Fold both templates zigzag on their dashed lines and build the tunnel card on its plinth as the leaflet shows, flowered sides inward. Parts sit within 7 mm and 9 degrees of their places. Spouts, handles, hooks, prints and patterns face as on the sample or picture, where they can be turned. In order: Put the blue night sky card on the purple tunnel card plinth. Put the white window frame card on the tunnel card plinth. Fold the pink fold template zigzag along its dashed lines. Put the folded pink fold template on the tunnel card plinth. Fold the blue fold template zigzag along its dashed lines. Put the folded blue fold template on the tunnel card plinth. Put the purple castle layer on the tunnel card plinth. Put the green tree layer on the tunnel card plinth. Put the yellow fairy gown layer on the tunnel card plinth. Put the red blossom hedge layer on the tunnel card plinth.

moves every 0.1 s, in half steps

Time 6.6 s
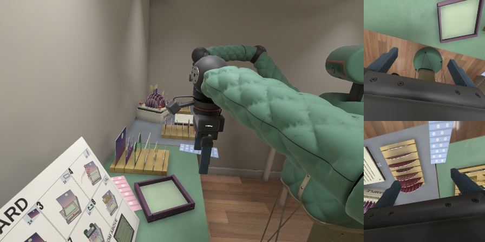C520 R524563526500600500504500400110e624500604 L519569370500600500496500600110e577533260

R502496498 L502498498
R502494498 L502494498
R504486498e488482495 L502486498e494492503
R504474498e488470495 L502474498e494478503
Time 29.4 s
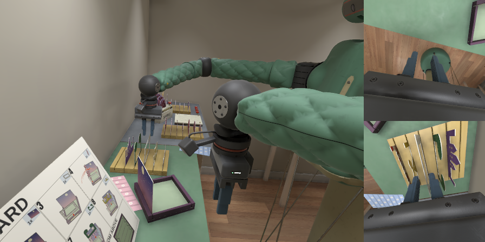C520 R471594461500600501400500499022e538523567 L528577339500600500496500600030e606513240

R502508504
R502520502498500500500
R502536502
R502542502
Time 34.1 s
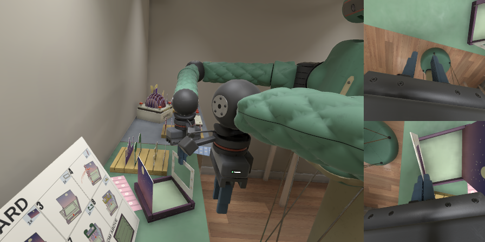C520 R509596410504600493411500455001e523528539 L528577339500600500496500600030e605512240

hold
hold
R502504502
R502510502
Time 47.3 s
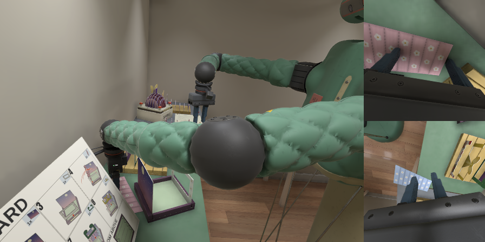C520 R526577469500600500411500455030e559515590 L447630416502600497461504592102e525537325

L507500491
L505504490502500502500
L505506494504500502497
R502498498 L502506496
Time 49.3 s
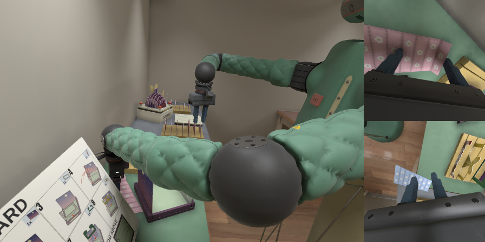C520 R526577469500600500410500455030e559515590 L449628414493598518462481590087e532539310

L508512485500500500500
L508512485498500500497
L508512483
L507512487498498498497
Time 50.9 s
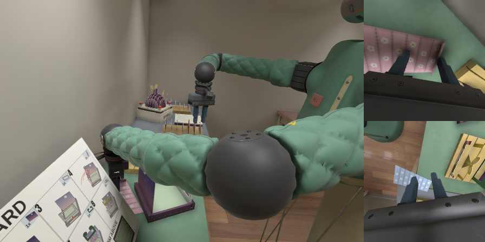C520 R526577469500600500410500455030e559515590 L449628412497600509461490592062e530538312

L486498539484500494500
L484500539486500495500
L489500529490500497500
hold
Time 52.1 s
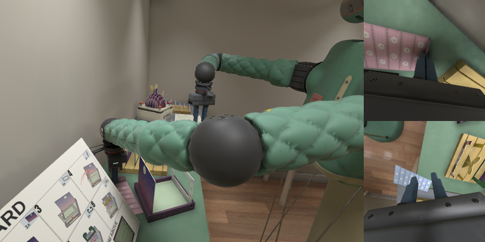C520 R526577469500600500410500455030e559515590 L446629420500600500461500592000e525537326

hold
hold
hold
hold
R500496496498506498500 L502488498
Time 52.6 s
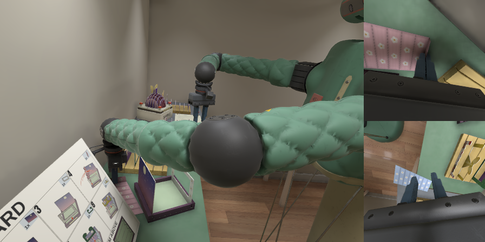C520 R526577469500600500410500456030e559515590 L446629420500600500461500592000e525537326

R497492492499516494500 L502476498
R491488487497528490500 L500450498
R486484482495540485500 L500424498
R484482482494548481500e487502489 L498400498
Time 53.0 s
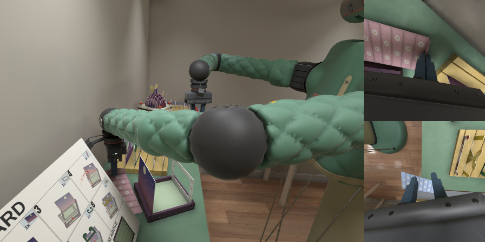C520 R523575466509600496403507478030e557515588 L446617419500600500461500592000e525532325

R482480480494550481500e487500489 L500392498
R482480480494550481500e485502486 L500386498e493450505
R482482480496550479500 L500388496
R480480480498550478500 L498382496
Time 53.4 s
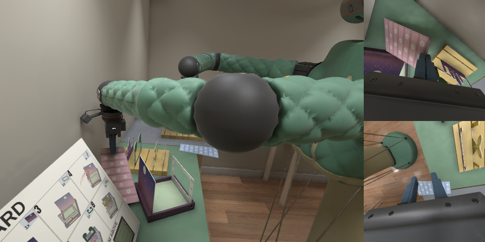C520 R519571463520597487404522514030e555514587 L445593419500600500461500592000e525519322

R482482480498550478500 L500390496
R482480478498548478500 L498388496
R482480478500550478500 L500384498
R482480480502550476500e485502486 L500384498
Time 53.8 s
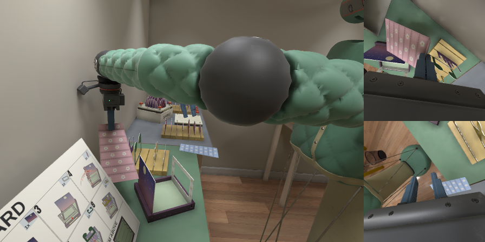C520 R514568458530593477420537547030e553515585 L445570419500600500461500592000e526508321

R482480480502548476500e487498489 L502390498500498500500
R480480480502548476500e484500482 L508400497500494496500
R480480480503548474500e485502484 L517420494501488492500
R480480480503546474500 L525444492501478488500
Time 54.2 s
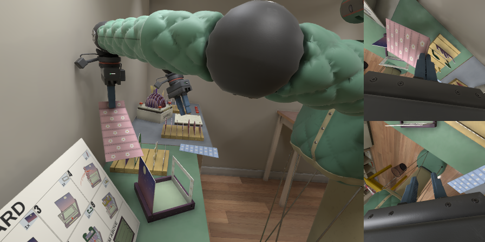C520 R510564455537587467450549571030e552514583 L446551418504600501455501589000e527499321

R482480480505546472500 L537464492502470482500
R480480478505546470500 L549486491502462476500e498504502
R480480478505546470500 L557500492503456474500
R482480480505544472500 L559506492503454472500
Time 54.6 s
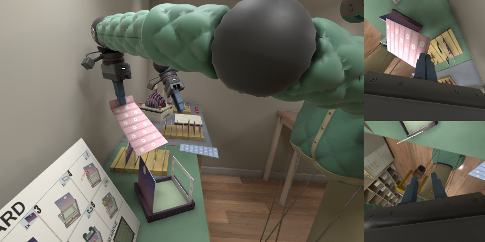C520 R505560451542579456488553584030e550513582 L457549417520598506432509573000e529497318

R482480480505544470500 L561510490503452470500
R480480480507542469500 L561508492501452470500
R478480480507544467500 L561508492503452470500
R480480482507542467500 L559506494503452472500
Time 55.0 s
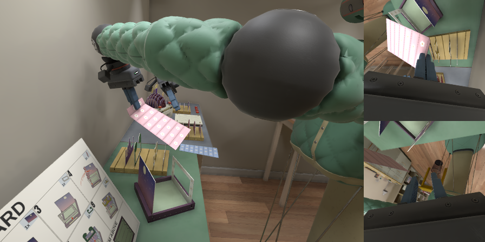C520 R500557447544571445528547584030e549512580 L469551416536592517414525545000e531502310

R480480482505542466500 L559508494503452472500
R480478480505540466500e487496485 L559508496503452472500e516528463
R480480480508540465500 L557506494503452470500e520524460
R478478480508540465500 L555504494503454472500
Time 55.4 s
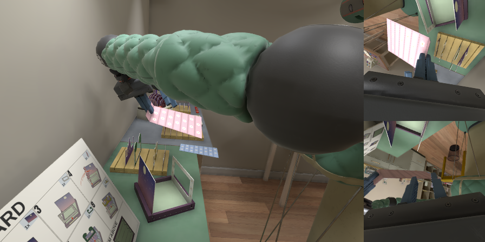C520 R495553443544563435562531572030e548510579 L481553415546583533411543514000e536506300

R480480480508538463500 L549506493503458474500
R478478480506538462500 L539504496502468480500
R478480482506538462500 L524502496503480488500
R478480482506538460500 L512500499503490494500
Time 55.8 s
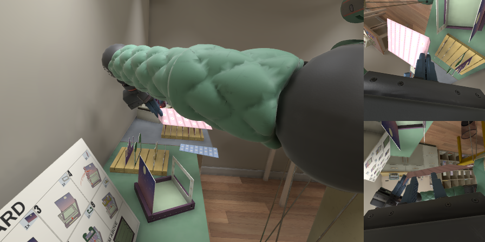C520 R490549439541553426585507552030e548509579 L487555414547576544416554497000e541509291

R478480482506536458500 L506498499500496498500
R478480482504534460500
R476478481504536458500
R478480482504534458500
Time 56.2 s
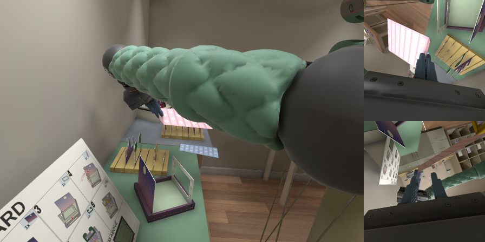C520 R484545436536544418593478528030e547508578 L488555414547576544416554496000e542510291

R478480482504534456500
R480480484502532458500e487494485
R480480484502528462500
R485484486503522472500
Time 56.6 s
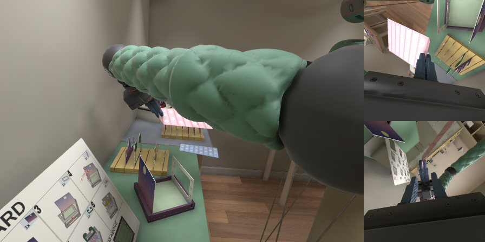C520 R479542433529536411586450508030e547505577 L488555414547576544416554496000e542510291

R491492491502514482500
R498494496501506492500
R500496498500502498500
hold
hold
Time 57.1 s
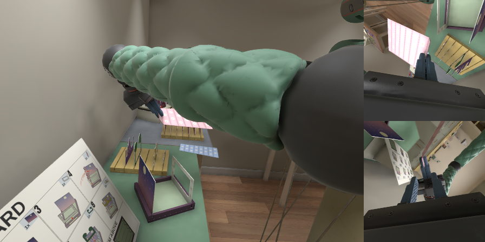C520 R478541432527535410584445504030e547504577 L488555414547576544416554496000e542510291

hold
hold
R504496498
hold
R504496498
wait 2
R505502488
R510506477
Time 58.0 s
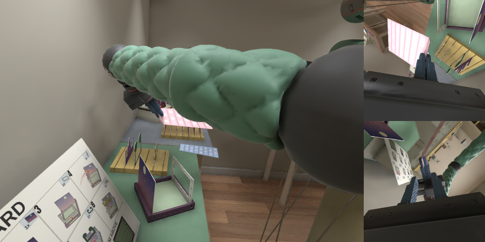C520 R479542431527535410584445504030e546505576 L488555414547576544416554496000e542510291

R514512461
R517518451
R517520447
R517518449
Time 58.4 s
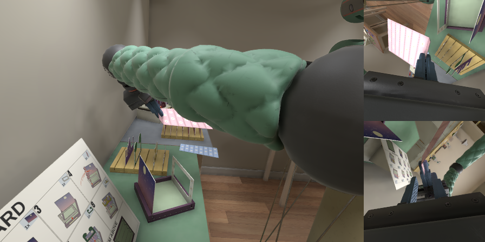C520 R482546421527535410584445504030e543506572 L488555414547576544416554496000e542510291

R514512461500500502500
R511506475
R507500489
hold
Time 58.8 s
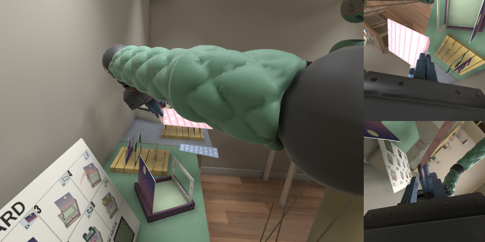C520 R483548417527535410584446504030e540507569 L488555414547576544416554496000e542510291

hold
R502496500500500500470
hold
hold
hold
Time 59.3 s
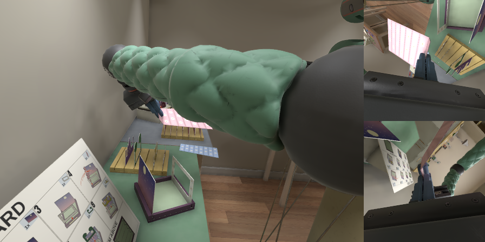C520 R483548417527535410584446504000e540507569 L488555414547576544416554496000e542510291

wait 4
R500498500
hold
hold
hold
L504496498500500500530
hold
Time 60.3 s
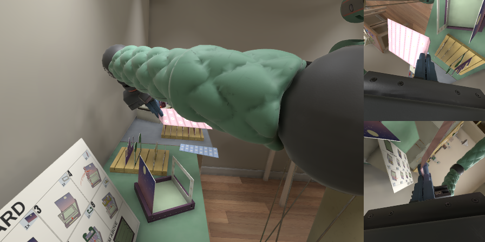C520 R483548417527535410584446504000e540507569 L487555414547576544416554496000e542509291

hold
hold
hold
hold
L496490496
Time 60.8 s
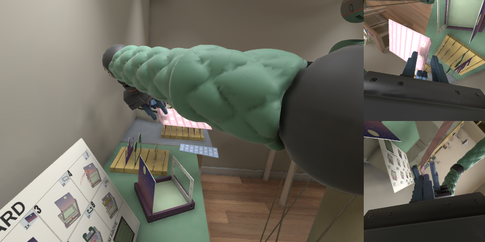C520 R483548417527535410584446504000e540507569 L488555414547576544416554496030e542509291

L489476487
R506494499498500502500 L486458478502498500500
R510490501495500508500 L488448475506492501500
R516484506492500517500 L506450477512484503500
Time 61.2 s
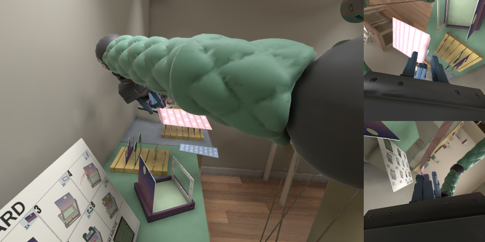C520 R483547417526534410585448505000e541507570 L485547410546575547416554495030e543507289

R523478508487502527500 L534462481519474506500e549510437
R529472511483502532500 L556476484527468509500e567524418
R533468511480502536500 L564488482533466509500
R531468513478502540500 L562502480539466512500
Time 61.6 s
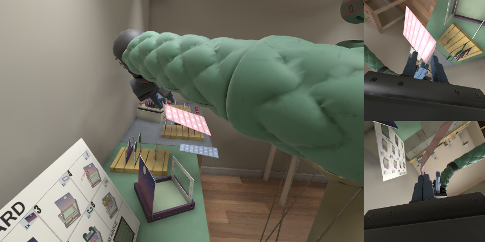C520 R489542419517529406595469508000e547512578 L494542407530567568415551486030e558511271

R529470513478502540500 L556512480541468512500
R527472513480500540500 L550522483543472512500
R525470513478502540500 L544530484545476515500
R527472513478502540500 L535534488545482515500e571578459
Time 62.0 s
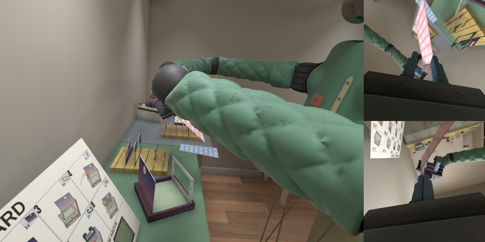C520 R494536422509518402600500509000e553522585 L505547403507544589413547484030e578526254

R529472513478502538500 L527534491547486515500e557572474
R527474513478500538500 L517530496547490515500e542576486
R523476512480500536500 L506526499545494515500e524580498
R519480510483500530500 L500516502537496512500e511580509
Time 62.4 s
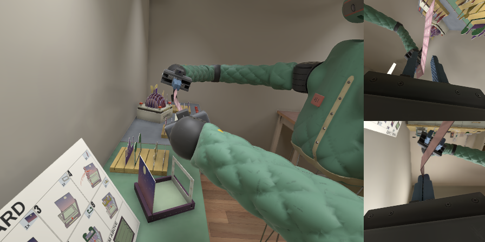C520 R500531424505505400595529506000e559535589 L508553401497513599410542492030e590540249

R513484507488502521500 L498508504527498509500
R510490503493500511500 L500500502516500506500
L502498502
hold
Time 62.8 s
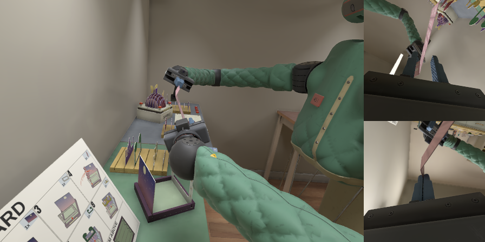C520 R501529425505500400592539504000e561540590 L507555401496500600408539496030e592549250

hold
hold
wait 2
R504496502 L502498504
hold
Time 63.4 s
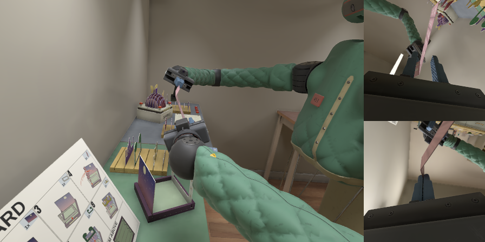C520 R501529425505500400592539504000e561540590 L507555402496500600408539496030e591549250

hold
R502498502
hold
L504496502
L503496512
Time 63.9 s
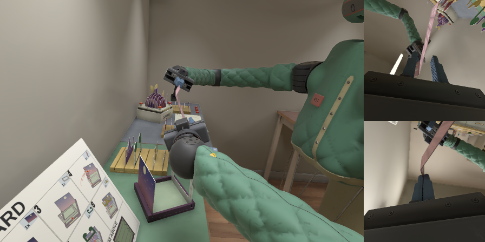C520 R501529425505500400592539504000e561540590 L507555402496500600408539496030e591549250

L501498526502500500500
L498498540502500502500
L497498550504500502500
L498498544
